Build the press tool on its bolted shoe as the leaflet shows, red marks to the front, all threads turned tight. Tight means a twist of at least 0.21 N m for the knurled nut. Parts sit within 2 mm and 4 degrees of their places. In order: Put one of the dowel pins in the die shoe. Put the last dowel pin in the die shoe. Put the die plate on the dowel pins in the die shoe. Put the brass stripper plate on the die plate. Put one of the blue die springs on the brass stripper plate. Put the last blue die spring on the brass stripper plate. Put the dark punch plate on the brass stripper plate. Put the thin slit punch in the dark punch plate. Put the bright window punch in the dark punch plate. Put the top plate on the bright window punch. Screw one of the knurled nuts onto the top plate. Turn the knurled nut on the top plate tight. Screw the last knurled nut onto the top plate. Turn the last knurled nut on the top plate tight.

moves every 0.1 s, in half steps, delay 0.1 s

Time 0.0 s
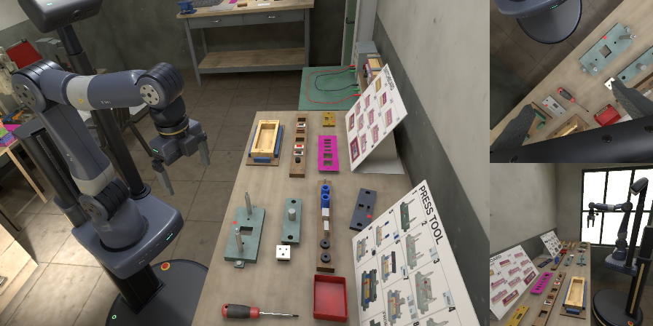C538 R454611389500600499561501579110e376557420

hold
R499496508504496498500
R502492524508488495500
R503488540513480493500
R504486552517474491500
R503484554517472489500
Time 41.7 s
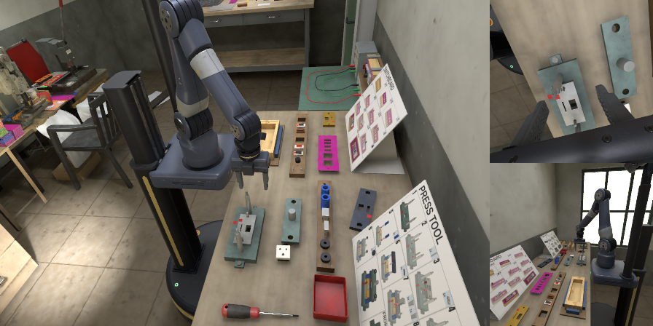C538 R491665439500600498598500482070e454541477

R558508595502500500500
R558512595
R556512594502500500500
R556512594
R558512593
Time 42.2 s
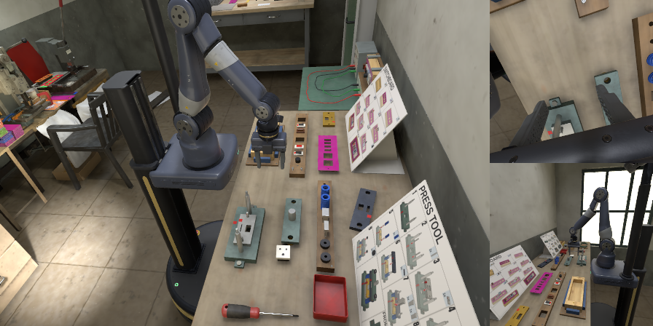C538 R507667464499600498598500482070e460542483

R558512593
R558514595
R558514595
R558512593
R558512593
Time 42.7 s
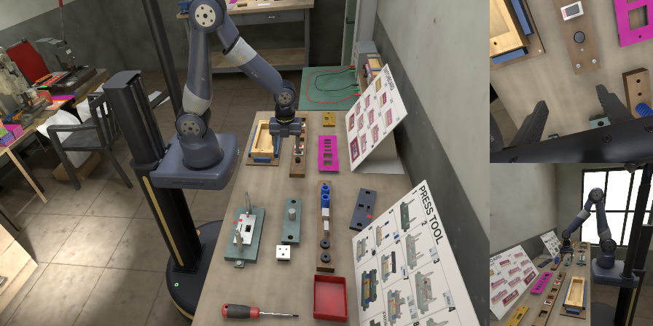C538 R523670489500600498598500482070e472545491

R558512595
R556512594
R558514595
R558514593
R556512592
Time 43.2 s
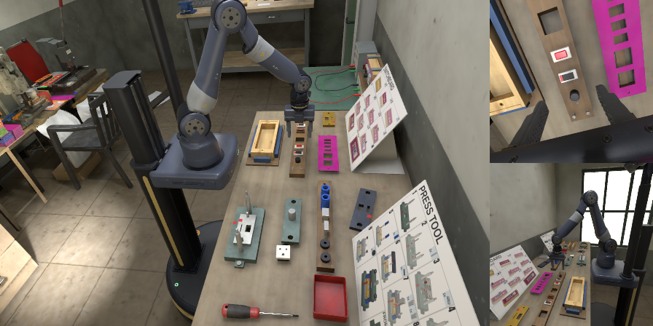C538 R540674515500600498598500482070e485552502

R556512592
R556512594
R556512592
R556512594
R556512594
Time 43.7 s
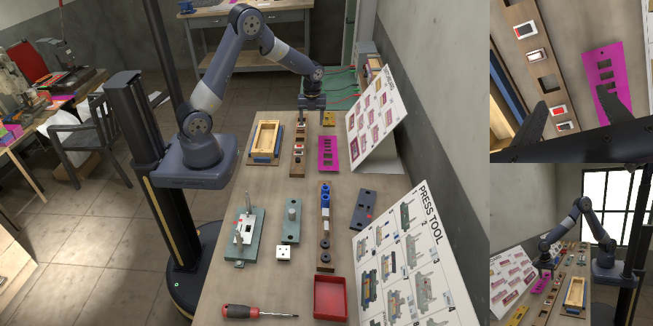C538 R555677541500600499598500482070e497564516

R556510592
R556512592
R556516590
R554522588
R549534584
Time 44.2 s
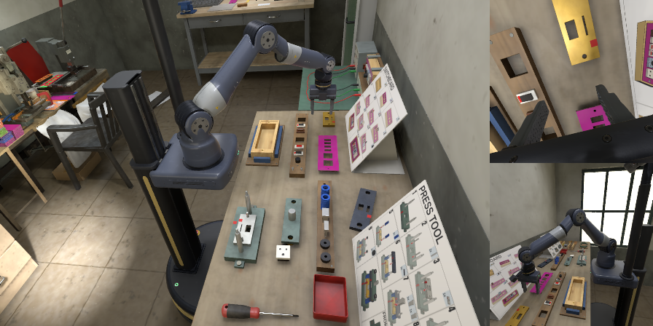C538 R571681566500600499598500482070e507583530

R544548575
R535550559
R525542538
R512524519
hold
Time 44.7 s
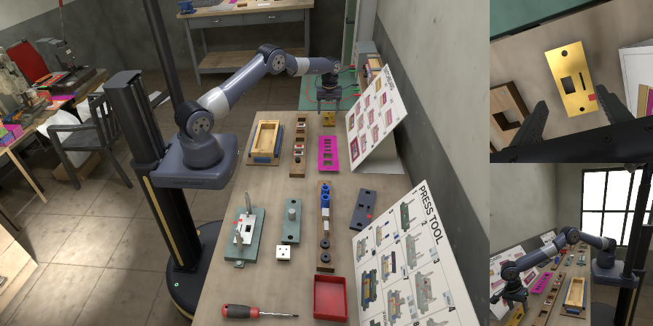C538 R580692580500600499598500481070e513604538

hold
hold
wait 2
R498496496
hold
hold
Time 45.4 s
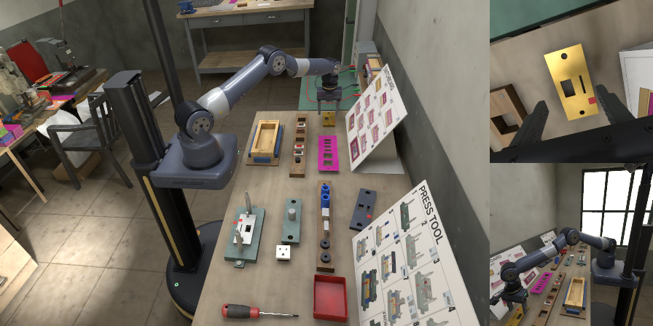C538 R580692580500600499598500481070e513603538

hold
R504510504
R509524509
R507534507
R502534502
R498528498
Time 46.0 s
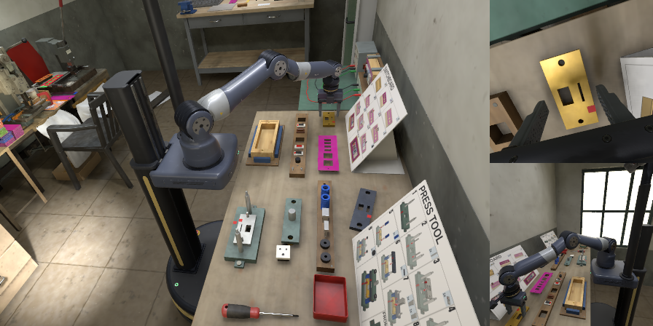C538 R582698581500600499598500481070e515611539

R498520498
R498508500
hold
R498498498500500500491
hold
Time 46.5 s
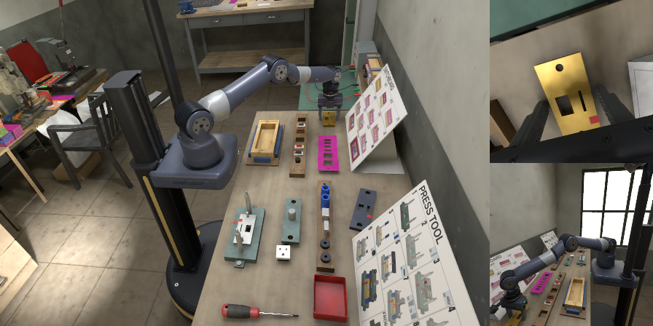C538 R582702582500600499598500481069e515613539

hold
hold
R498498498500500500460
R498498498500500500460
R498498498500500500490
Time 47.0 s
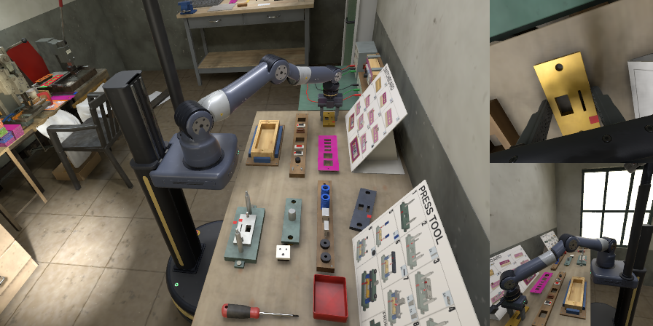C538 R582702581500600499598500481056e515613539

R498498498500500500490
R498498498500500500490
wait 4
R496472494
R493444489
R486414477
R475404464500498500500
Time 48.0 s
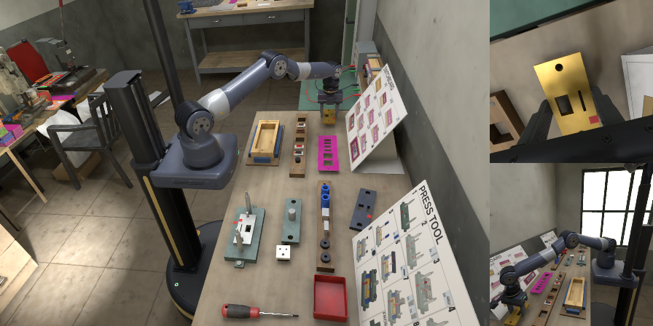C538 R580692579500600499598500481056e513603537

R463416445500486500500
R454438426500472500500
R446458412500458500500
R444474410500448502500
R442480409500444502500
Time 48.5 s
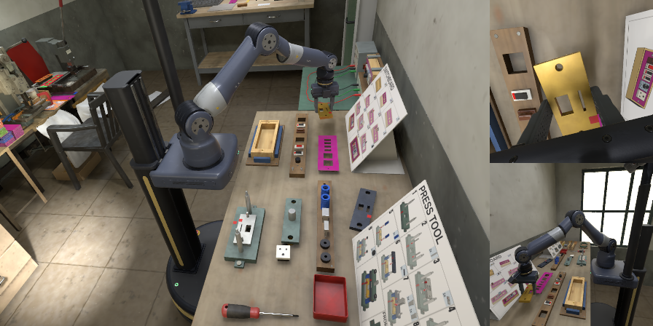C538 R568678559500600499599500512056e504576526

R442482409500442500500
R442484409500442500500
R442484409500444502500
R442484409500442502500
R442484409500442500500
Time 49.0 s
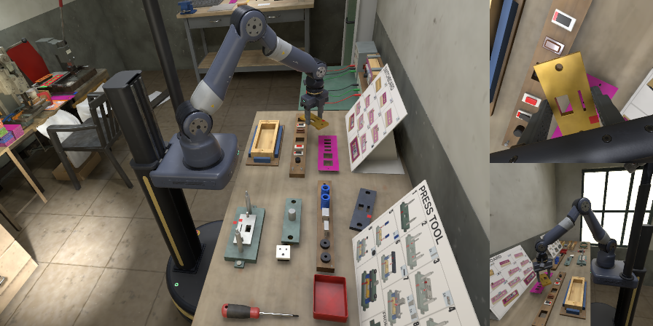C538 R552675535500600500578500562056e494560512

R444484408500442500500
R444484408498442500500
R442484409498442500500
R442484409500442500500
R444486408500444502500
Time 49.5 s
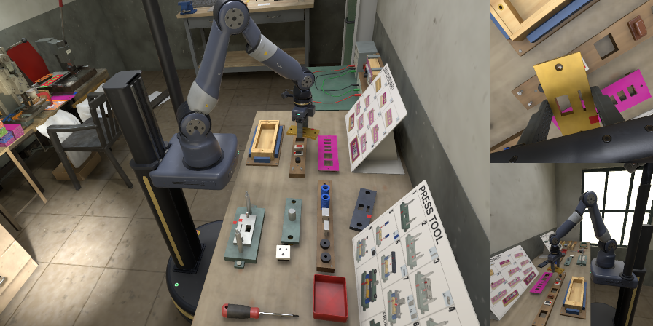C538 R537672510500600499534500594056e482550499

R444486408500444502500
R444486410500442500500
R444484410500442500500
R444484408500442500500
R444486408498442500500
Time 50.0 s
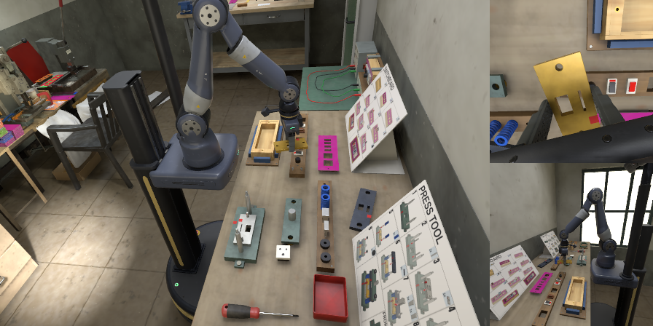C538 R521669485500600500480500598056e469544489

R444486408498442500500
R444486408500442500500
R444486408500442500500
R444486406498442500500
R446486408498442500500
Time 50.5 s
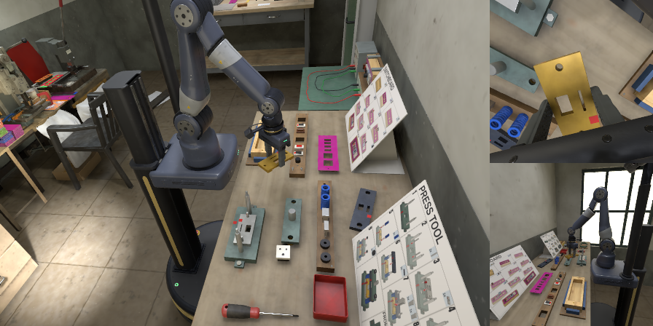C538 R506666461501600500432500573056e458541483

R446486408498442502500
R446490408498442502500
R446492408500444500500
R444494406500450500500
R444496404498458500500
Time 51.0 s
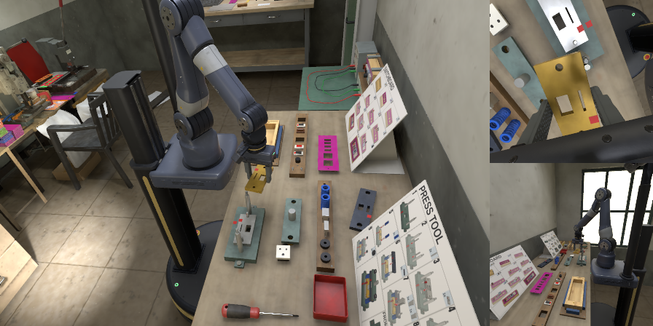C538 R490664436500600500404500529056e453541476

R446500406498476500500
R448504410
R460518433
R476534458
R490562477
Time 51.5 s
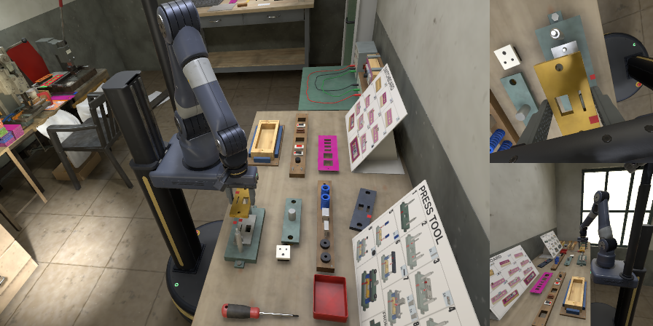C538 R478668417500600500402500518056e454544464

R495584490
R498578498
R500556500
R500530502
hold
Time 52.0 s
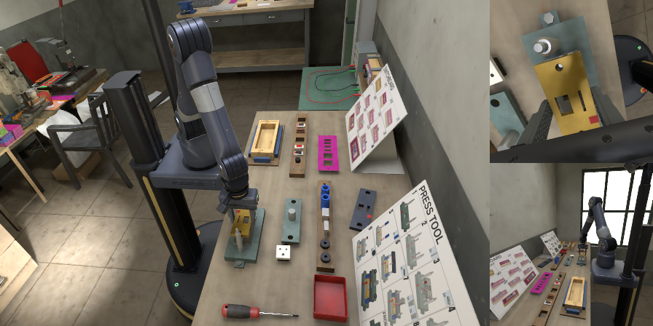C538 R478686416500600500402500518056e461552449

hold
R500496500
hold
hold
R500498502
hold
R500498502
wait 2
R500498500
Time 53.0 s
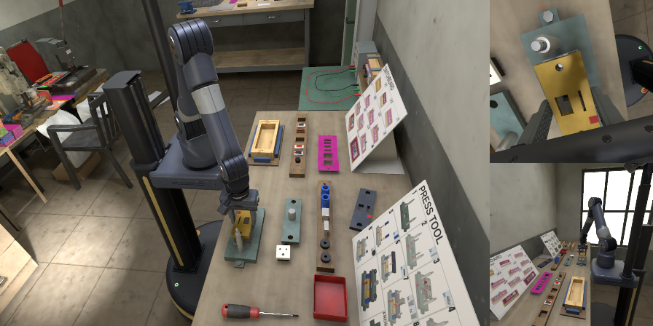C538 R478686416500600500402500518056e461552449

R500502502
R500506502
R500506502
R500508500
R498508500
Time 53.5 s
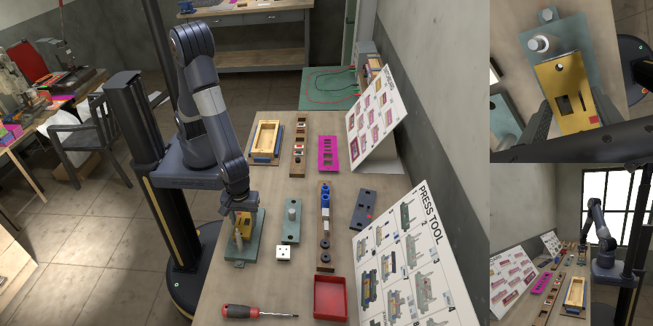C538 R478688416500600500402500518056e462553448

R498508500
R500508502
R500508502
R498506500
R498506500
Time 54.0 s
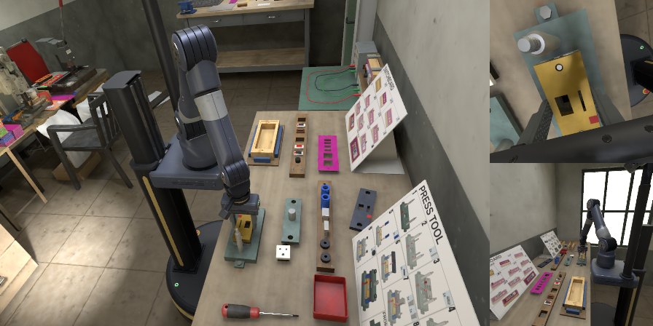C538 R478691416500600500402500518056e463555445

R500508502
R500508502
hold
hold
hold
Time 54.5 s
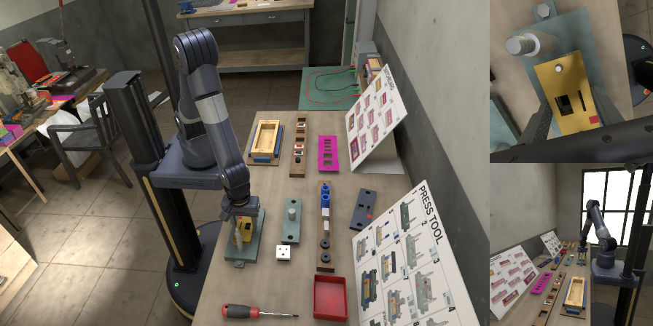C538 R478693416500600500402500518056e464556444

hold
R498502500500500500510
hold
hold
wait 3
R502476502
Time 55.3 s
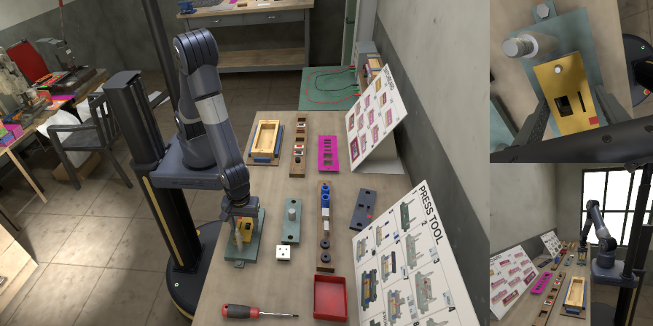C538 R478694416500600500402500518066e464557443

R506454503
R523446510
R544452518500500500477
R566464526
R581474533
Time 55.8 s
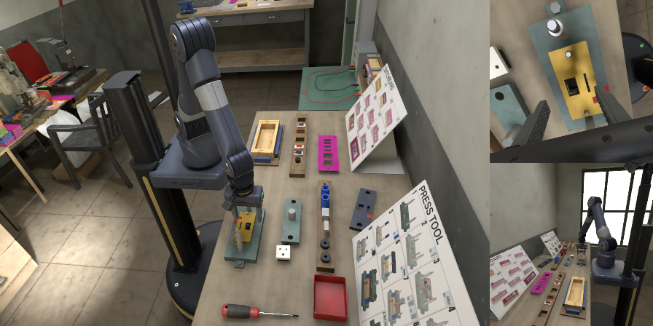C538 R485682419500600499402500518057e464550455

R590482539
R592486538
R592488538
R592488538
R592490538
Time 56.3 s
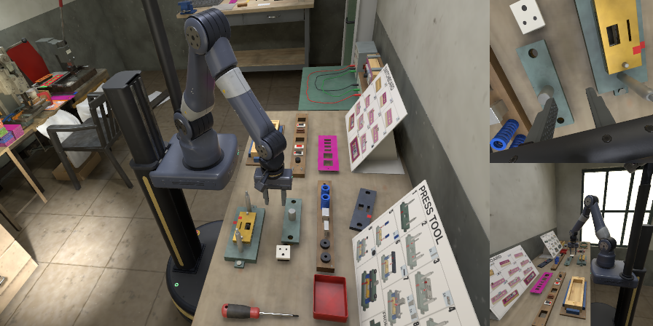C538 R510678429500600499402500518043e474551462

R594492538
R589494537500500500500
R589498537
R592504538
R585506535
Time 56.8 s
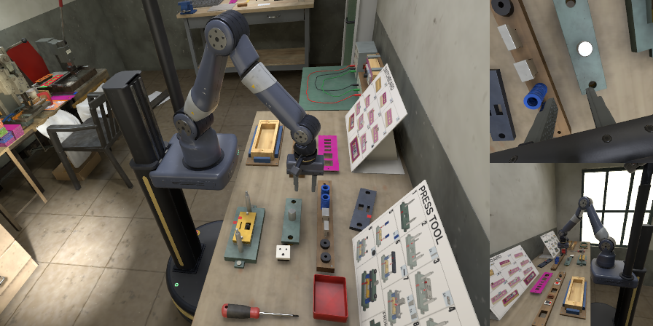C538 R535676439499600499402500518043e487556467

R571506530
R548504520
R525502510
hold
hold
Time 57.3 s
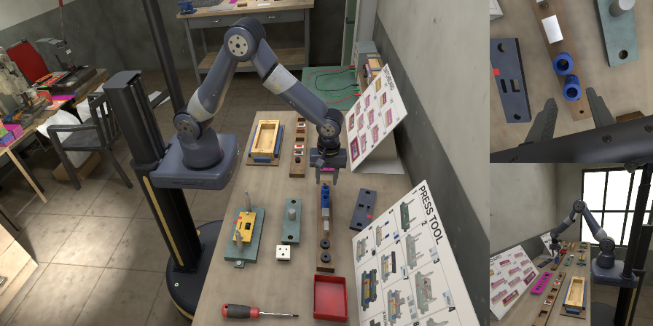C538 R550678445500600499402500518043e494560469

hold
hold
hold
R496498498
hold
hold
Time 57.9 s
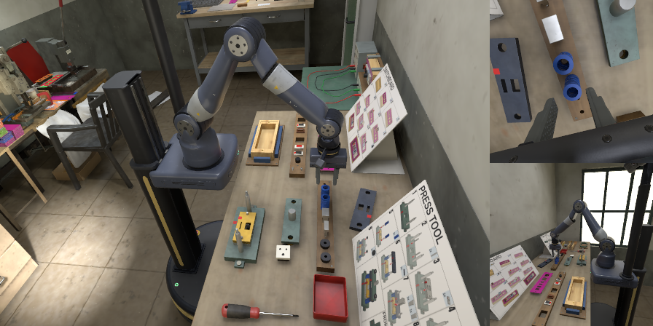C538 R549677445500600499402500518043e494560469

hold
R496516500
R496532500
R496540500
R498538500
R498530500
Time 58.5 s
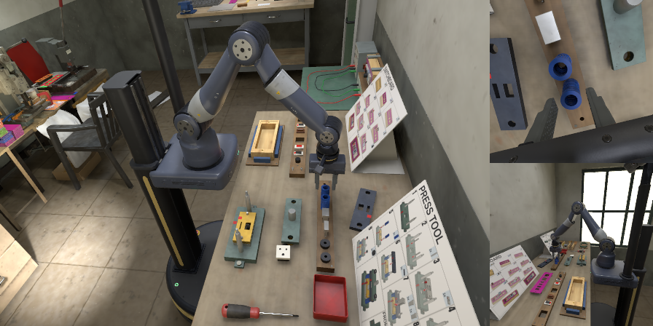C538 R549686445500600499402500518043e498564467

R498520500
R498510500
hold
hold
R498498500500500500491
hold
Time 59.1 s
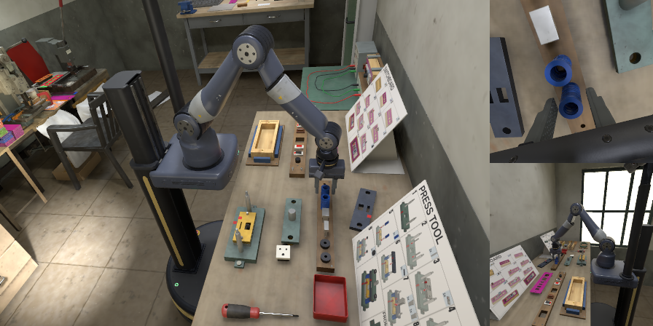C538 R549688445500600499402500518043e499565466

hold
hold
R498500500500500500466
hold
hold
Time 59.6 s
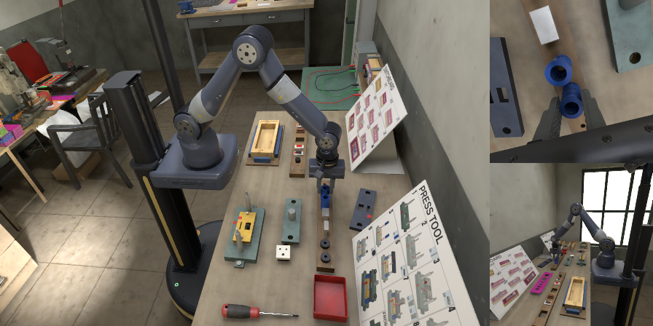C538 R549688445500600499402500518028e499565466

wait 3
R498472498
R494444499
R482424498
R463422495
R435434491
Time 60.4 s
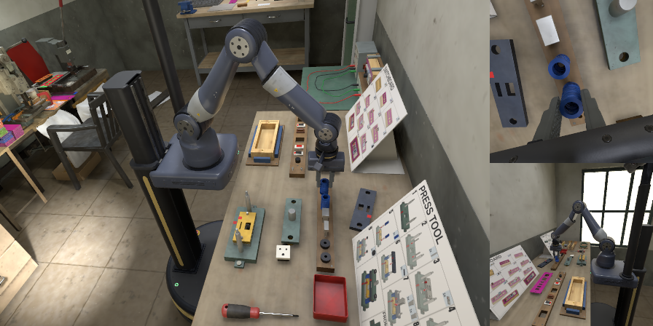C538 R546676444500600499402500518028e490557469

R409450488
R394464485
R390472485
R392476485
R392476483
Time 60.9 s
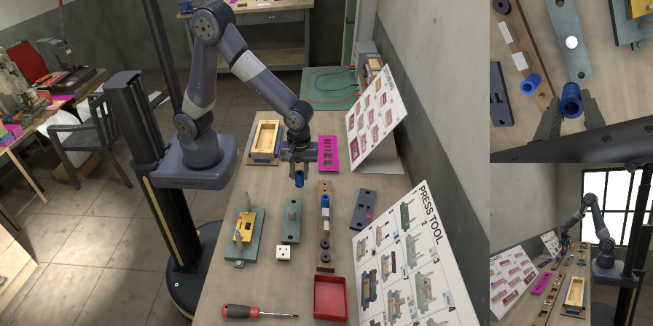C538 R520665441500600499402500518028e468546473

R390476483
R390478485
R390480485
R396484485
R421496489500500500500
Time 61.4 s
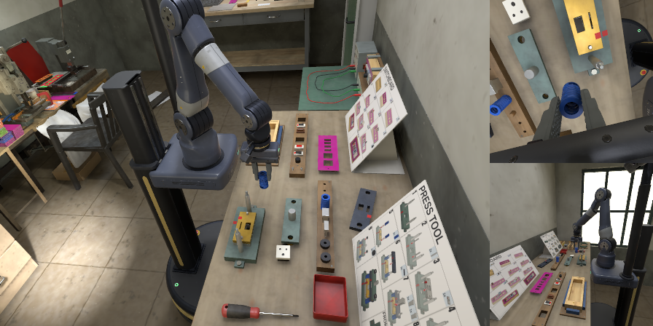C538 R491660437500600499402500518028e449540481

R451510492
R478510496
hold
hold
hold
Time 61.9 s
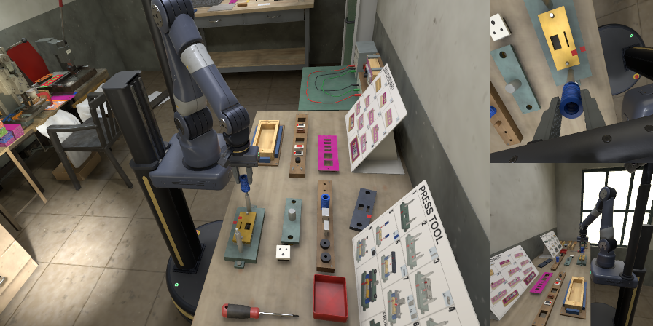C538 R482661436500600499402500518028e447540482

hold
hold
R502500498
hold
R500500500
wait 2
R500516500
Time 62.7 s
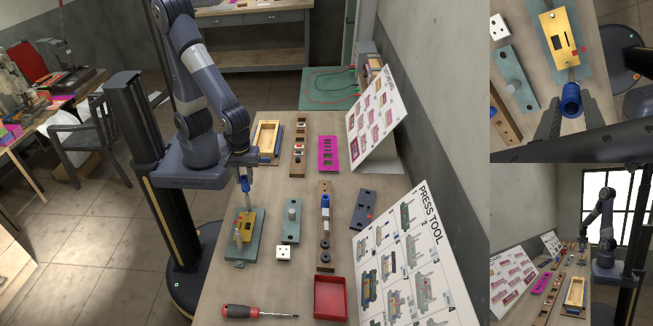C538 R482661436500600499402500518028e447540481

R500534498
R500536498
R500528500
R500530500
R500538500
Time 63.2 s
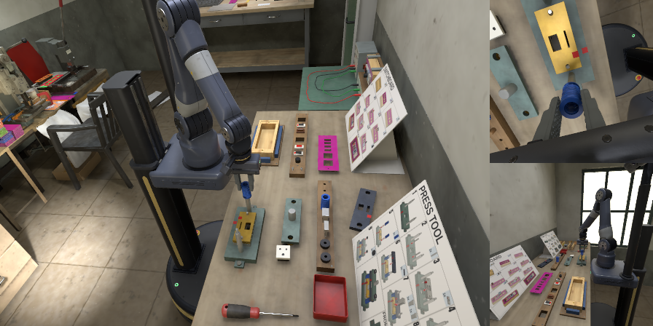C538 R482670436500600499402500518028e453542474

R498550500
R498558500
R500558500
R500550500
R498538500
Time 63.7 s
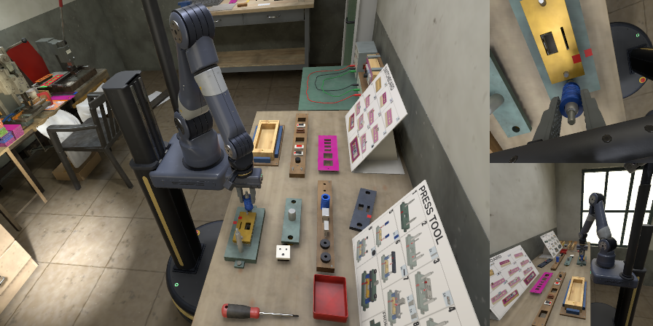C538 R482685436500600499402500518028e463548460

R498526500
R500516500
R500512500
hold
hold
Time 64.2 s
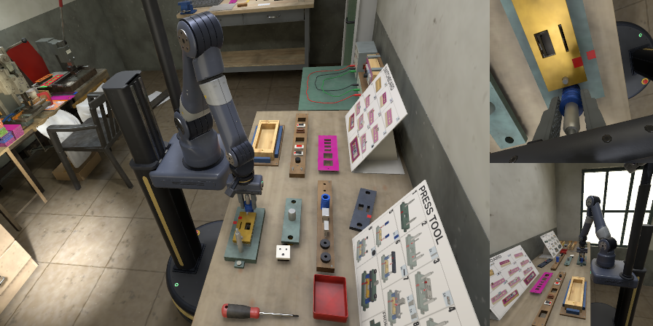C538 R482689435500600499402500518028e467551456

R500498500
hold
hold
hold
R498500500500500500511
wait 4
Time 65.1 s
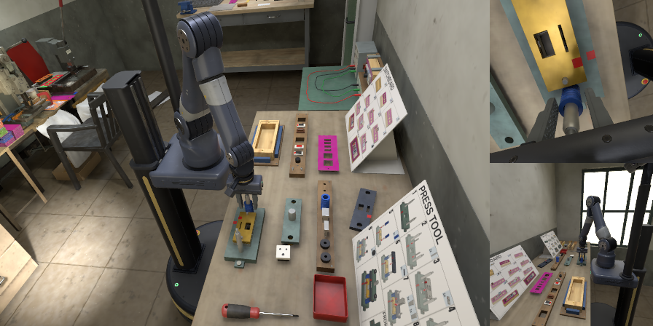C538 R482689435500600499402500518039e467551456

hold
R500478500
R500454500
R500430502
R500410500
R500404500
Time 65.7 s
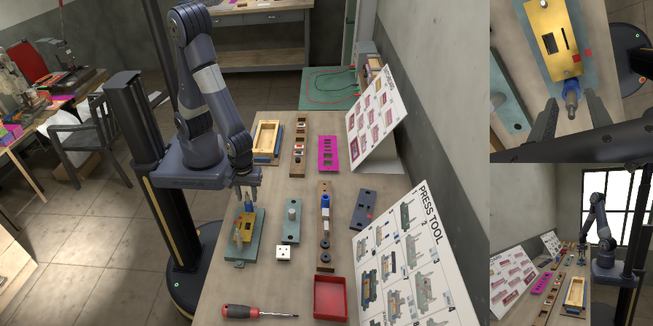C538 R482675435500600499402501518039e456543469

R506408499
R524432500
R546462498502500502504
R572490498
R592510498
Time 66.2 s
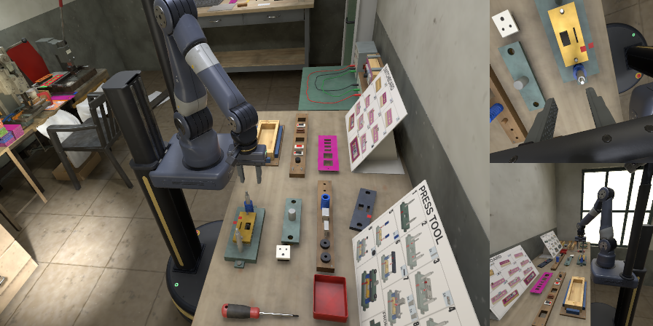C538 R492660435500600499402500519043e452541478

R598524498
R598530498
R596534498
R596534498
R598534498
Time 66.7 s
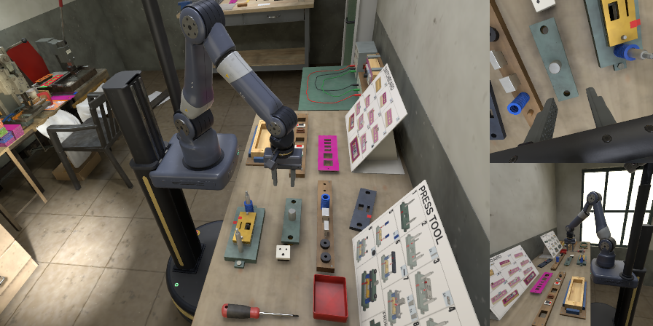C538 R518668435499600500402499518043e472548468

R600534498
R598534498
R594534498
R574526498
R554520497
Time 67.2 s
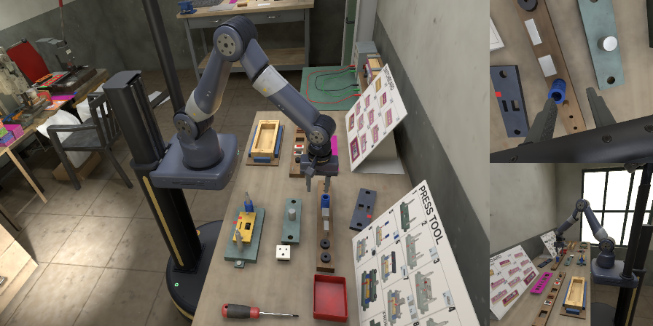C538 R544676434499600500402499519043e491560463

R526510500
R506502499
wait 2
R498498500
hold
R496496500
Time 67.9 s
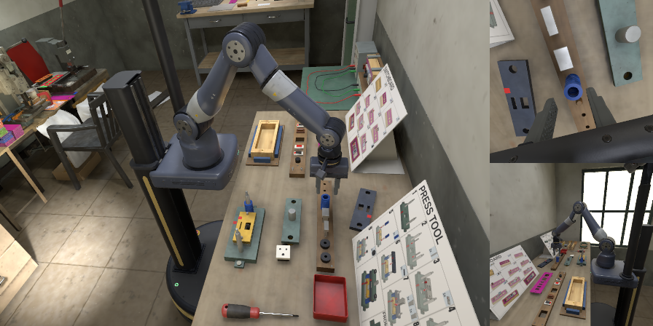C538 R547678434500600500402500518043e493562463

hold
hold
hold
R496516500
R494532501
R494540501
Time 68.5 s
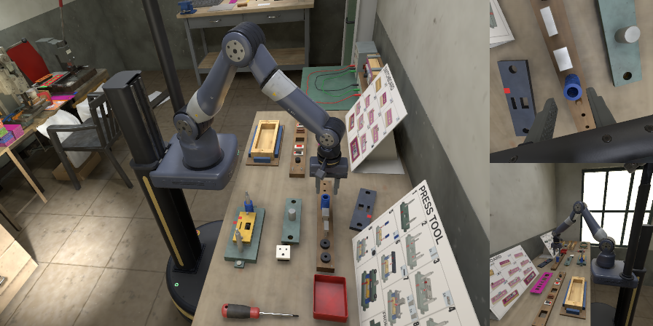C538 R547680434500600500402500518043e494563462

R496538500
R498532500
R498520500
R498510500
hold
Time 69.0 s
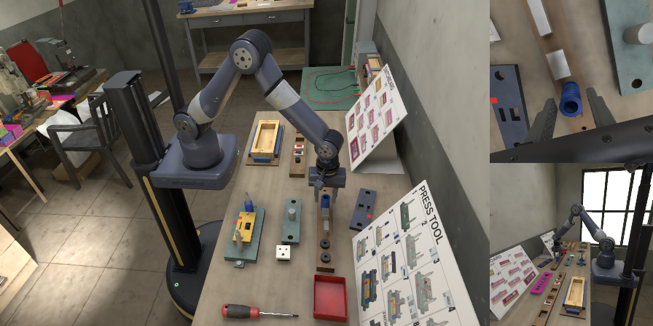C538 R546688434500600500402500518043e498567460

hold
R500498500498498500491
hold
R498498500500500500500
hold
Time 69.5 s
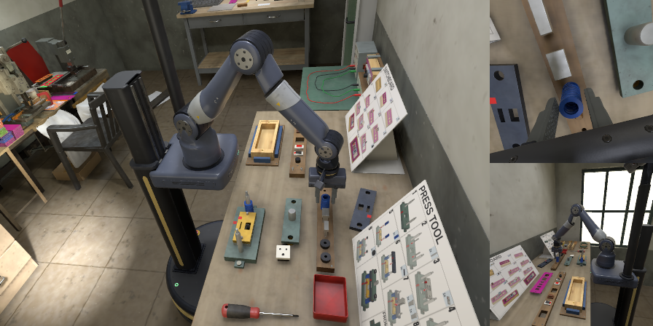C538 R547688434500600499402500518034e498567460

hold
R498500500500500500466
hold
hold
hold
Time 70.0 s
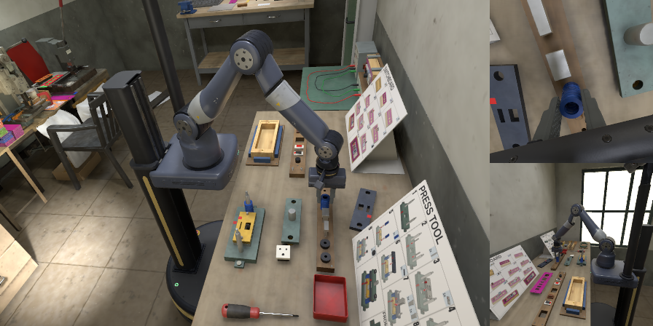C538 R546688434500600499402500518028e498567460

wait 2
R498472500
R494446499
R477436488
R456442478
R433448466
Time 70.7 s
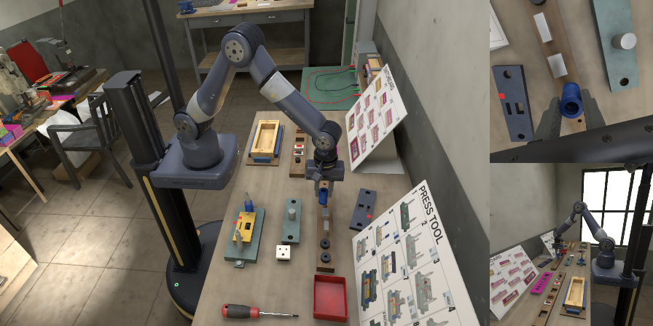C538 R542676431500600499402500518028e489559462

R414460457
R406468452
R404472452500500500500
R404474452
R406474452
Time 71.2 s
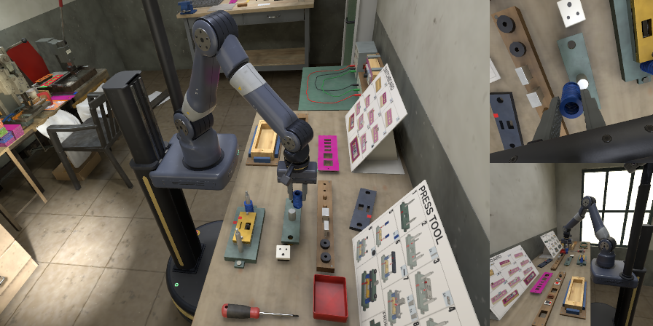C538 R517668419500600500402500518028e472551461

R407472450
R405472450
R406474452
R404474452
R406478452
